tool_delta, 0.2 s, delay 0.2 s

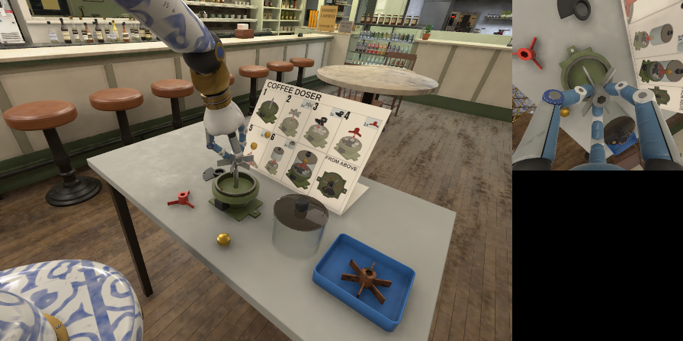R -41 305 553, 20 95 22, 98 -18 -10, 23, tips 0 -17 146, 18 11 146, -18 10 147. Base. Camera 1280, 2 53 85, 100 -4 0

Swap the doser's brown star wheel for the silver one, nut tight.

R498497510500500500485t500509496i488494495m514492492 B500500500
